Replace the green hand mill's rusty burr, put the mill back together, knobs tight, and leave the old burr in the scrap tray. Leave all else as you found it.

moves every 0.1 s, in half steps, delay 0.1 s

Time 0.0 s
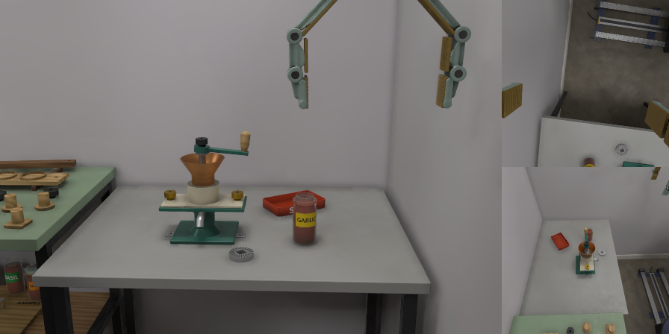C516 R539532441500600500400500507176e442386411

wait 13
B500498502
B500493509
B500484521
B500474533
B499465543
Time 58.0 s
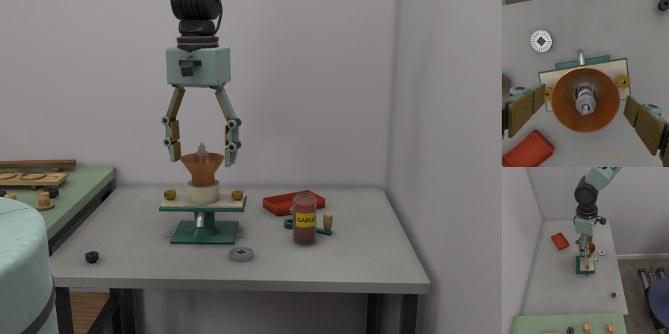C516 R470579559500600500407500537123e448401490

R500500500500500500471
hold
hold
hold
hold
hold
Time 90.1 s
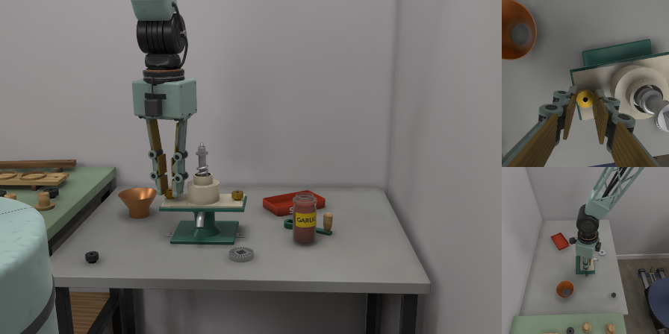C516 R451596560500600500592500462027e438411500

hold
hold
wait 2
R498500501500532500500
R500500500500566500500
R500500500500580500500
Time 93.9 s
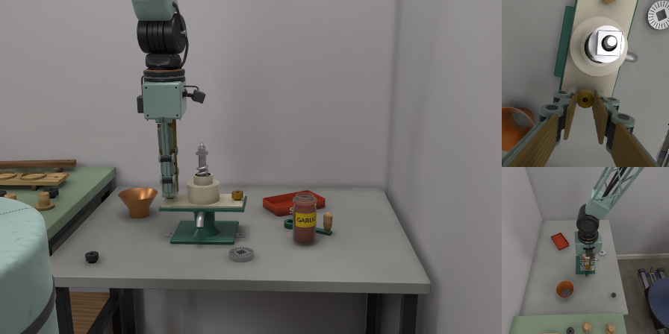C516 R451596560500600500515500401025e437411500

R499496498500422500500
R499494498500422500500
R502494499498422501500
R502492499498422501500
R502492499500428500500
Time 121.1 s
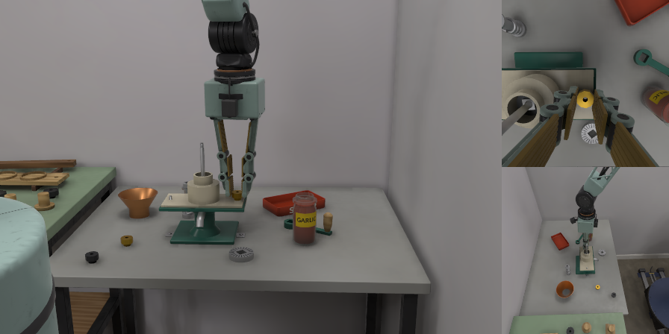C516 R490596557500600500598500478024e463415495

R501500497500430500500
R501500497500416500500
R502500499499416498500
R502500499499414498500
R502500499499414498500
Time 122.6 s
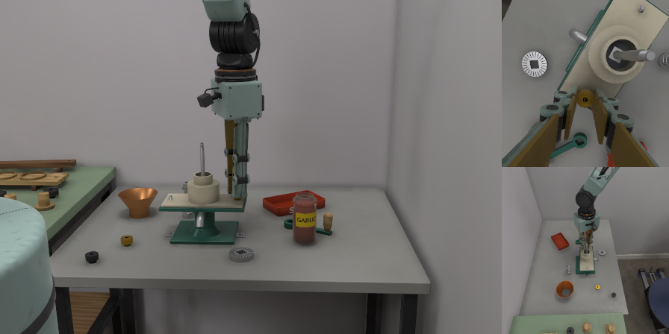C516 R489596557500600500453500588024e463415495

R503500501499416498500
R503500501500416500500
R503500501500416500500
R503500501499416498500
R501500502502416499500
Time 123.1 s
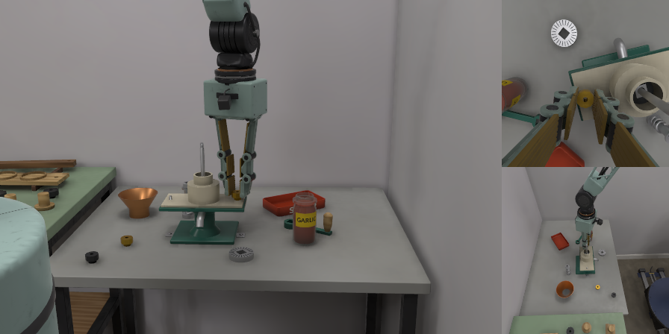C516 R489596557500600500404500529024e463415495

R500500500502416499500
R501500502501416497500
R501500502499416498500
R501500502499416498500
R500500500500418500500
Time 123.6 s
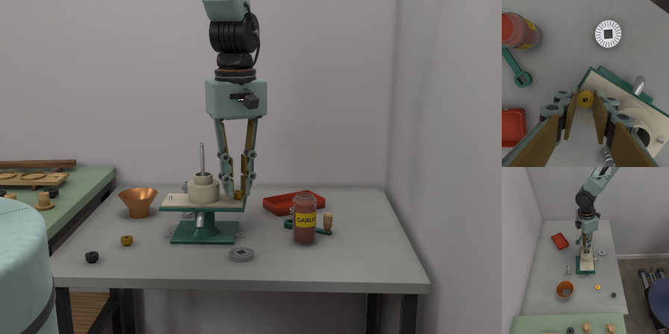C516 R490596557500600500412500452024e463415495

R500500500500418500500
R500500500502418499500
R500500500500418500500
R500500500500416500500
R500500500500416500500
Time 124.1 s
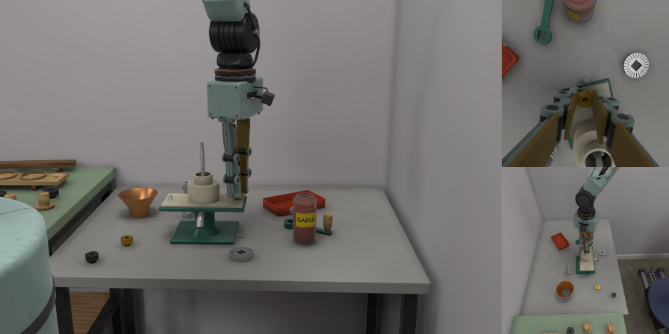C516 R490596557500600500479500402024e463415495

R500500500500416500500
R500500500500418500500
R500500500500418500500
R500500500500416500500
R499500498500416500500
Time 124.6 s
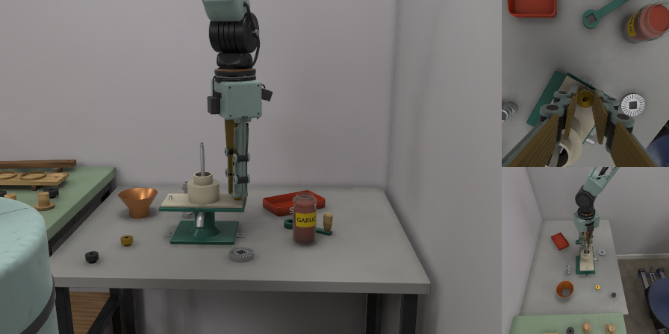C516 R490596557500600500547500412024e463415495

R499500498500418500500
R499500498500428500512
R499500498500458500500
hold
hold
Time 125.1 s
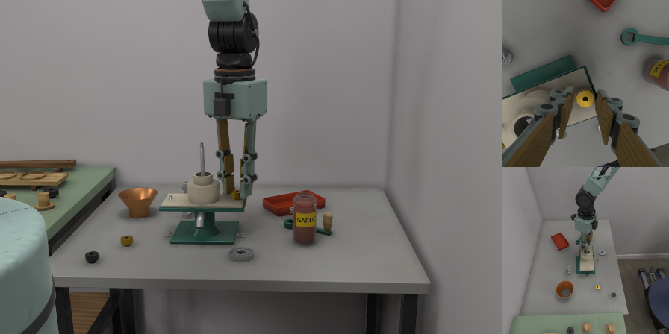C516 R489596557500600500584500445037e463415495

hold
hold
R500500500500534500500
R500500500500570500500
R502500499500584500500
R503500501500584500500
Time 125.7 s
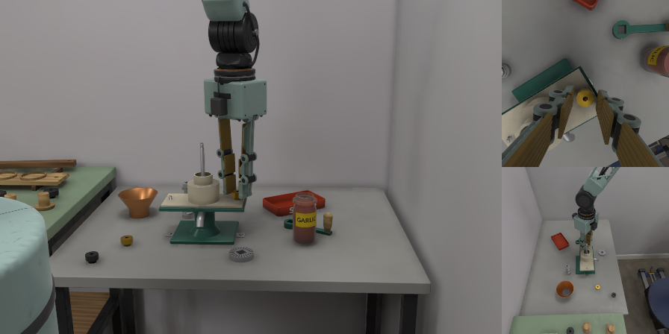C516 R489596557500600500561500421037e463415495

R500500500500582500500
R498502501500582500500
R500500500500584500500
R500500500500582500500
R500500500500582500500
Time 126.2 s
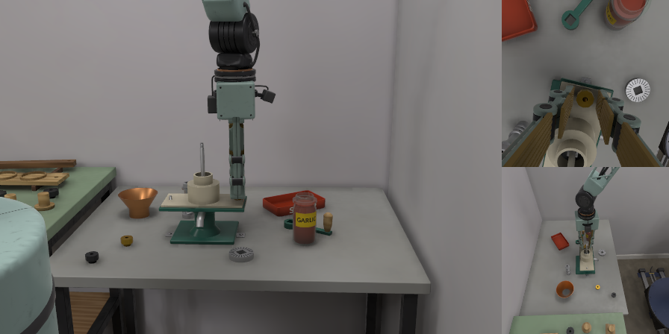C516 R490596557500600500487500401037e463415495

R500500500500582500500
R500500500500584500500
R500500500500584500500
R500500500500582500500
R500500500500582500500
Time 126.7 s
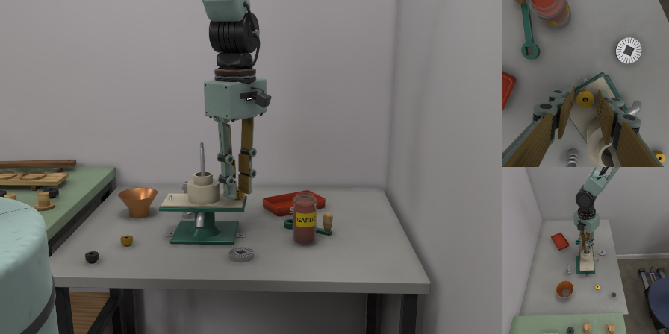C516 R490596557500600500421500439037e463415495

R500500500500582500500
R500500500500584500500
R500500500500582500500
R500500500500582500500
R500500500500584500500
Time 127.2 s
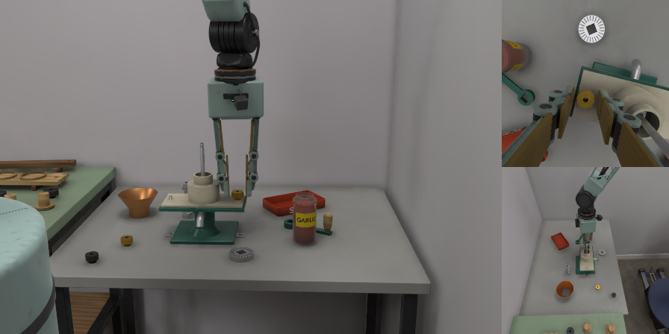C516 R490596557500600500401500512037e463415495

R500500500500584500500
R500500500500582500500
R500500500500582500500
R500500500500582500500
R500500500500582500500
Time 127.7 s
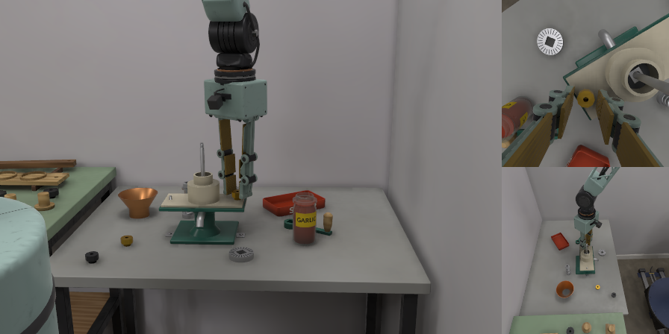C516 R490596557500600500438500579037e463415495

R500500500500584500500
R500500500500584500500
R500500500500582500500
R500500500500582500500
R500500500500584500500
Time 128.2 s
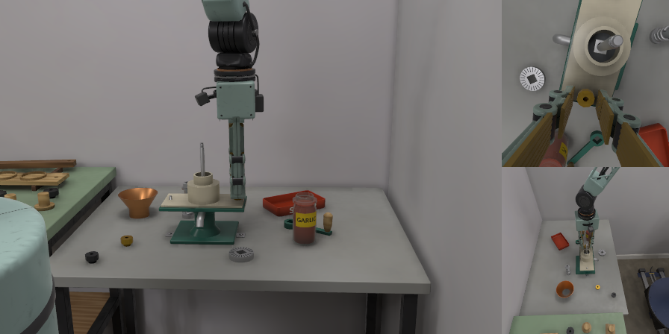C516 R490596557500600500519500598037e463415495

R500500500500584500500
R500500500500582500500
R500500500502582499500
R500500500502582499500
R500500500500584500500
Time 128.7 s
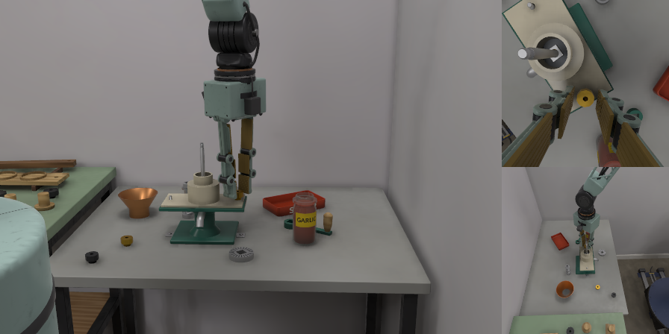C516 R490596557500600500578500562037e463415495

R500500500500582500500
R500500500500582500500
R500500500500582500500
R500500500500572500500
R500500500500542500500
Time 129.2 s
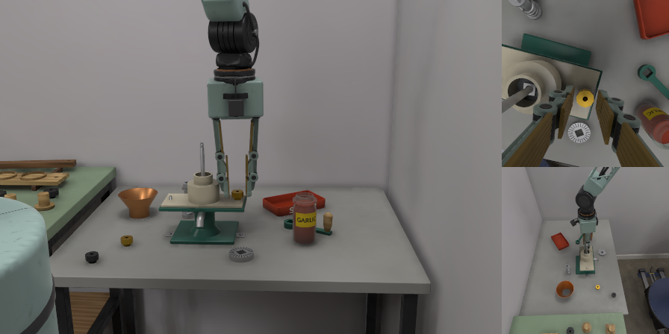C516 R490596557500600500599500490037e463415495

hold
hold
R500500500500500500463
hold
hold
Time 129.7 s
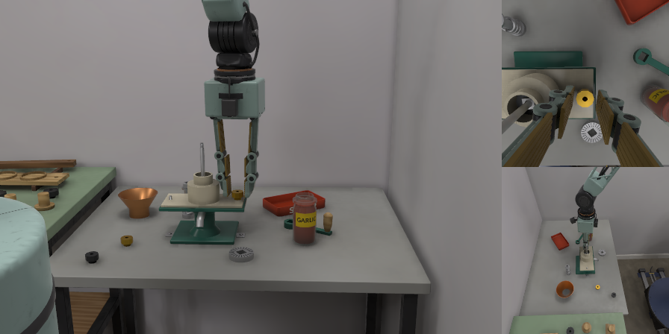C516 R490596557500600500597500478035e463415495

hold
hold
hold
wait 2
R500500500500464500500
R500500500500430500500
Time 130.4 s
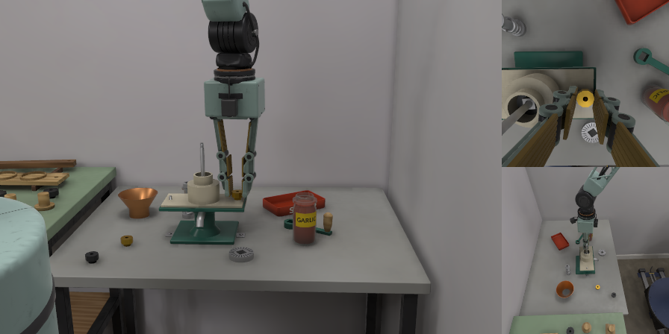C516 R489596557500600500598500481026e463415495

R500500500500418500500
R500500500500418500500
R500500500500416500500
R500500500500416500500
R500500500500416500500
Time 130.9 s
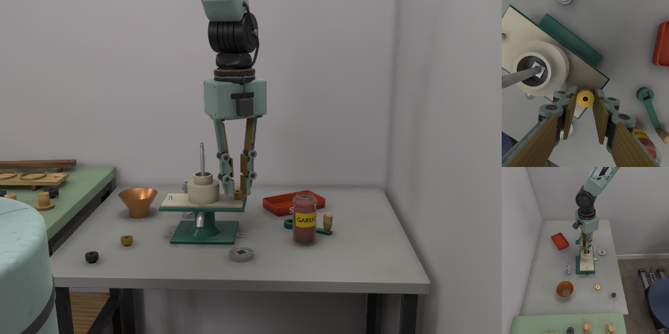C516 R490596557500600500583500555026e463415495

R500500500500418500500
R500500500500418500500
R500500500500416500500
R500500500500418500500
R500500500500418500500
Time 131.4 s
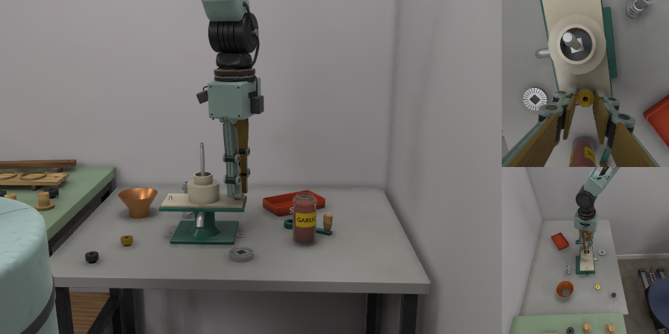C516 R490596557500600500513500599026e463415494

R500500500500416500500
R500500500500416500500
R500500500499418498500
R500500500500418500500
R500500500500418500500
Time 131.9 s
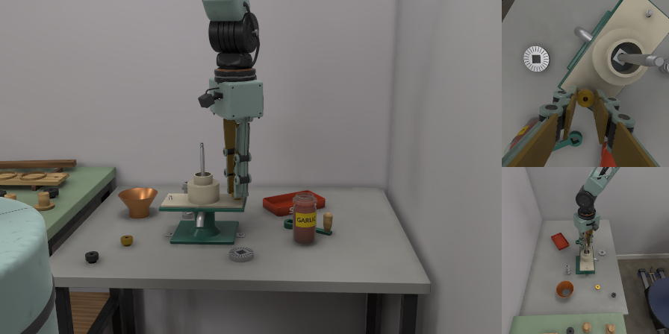C516 R490596557500600500446500584026e463415494

R500500500499416498500
R500500500499416498500
R500500500500416500500
R502500499499418498500
R502500499499418498500
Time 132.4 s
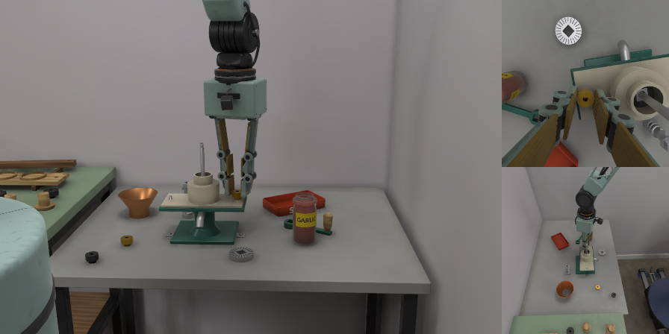C516 R490596557500600500402500521026e463415495

R502500499499416498500
R501500497499416498500
R502500499499416498500
R502500499500418500500
R502500499499418498500
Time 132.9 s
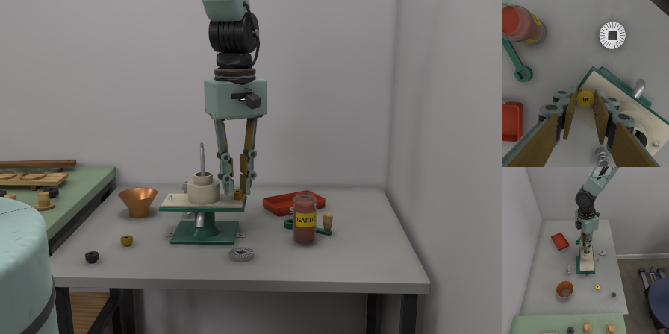C516 R489596557500600500416500446026e463415494

R502500499499416498500
R502500499499416498500
R502500499500418500500
R502500499500418500500
R502500499500416500500
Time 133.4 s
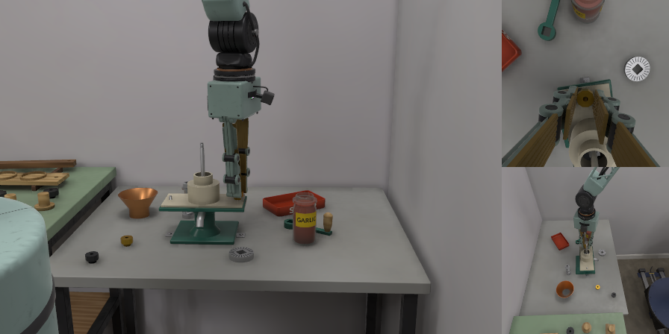C516 R489596557500600500478500402026e463415495

R502498499500416500500
R502496499501416497500
R502496499501416497500
R502494499500418500500
R503494501498418501500
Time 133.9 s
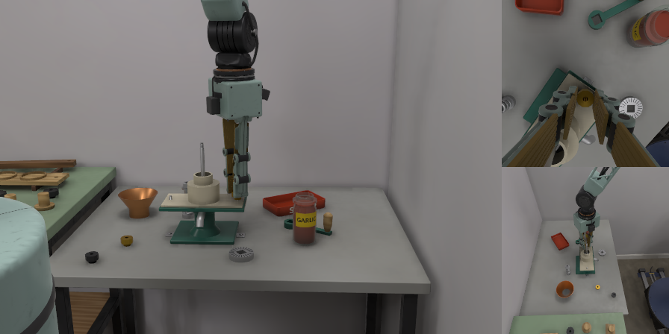C516 R489596557501600500554500416026e463414494

R503492501500428500500
R502492499501458497500
hold
hold
R503496501500500500500
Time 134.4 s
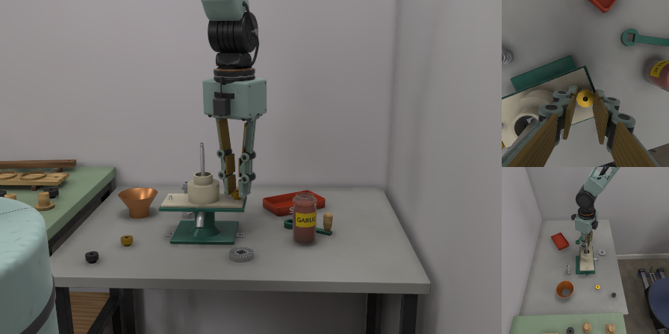C516 R489596557500600500583500445026e463414494

R500500500500500500510
hold
hold
hold
hold
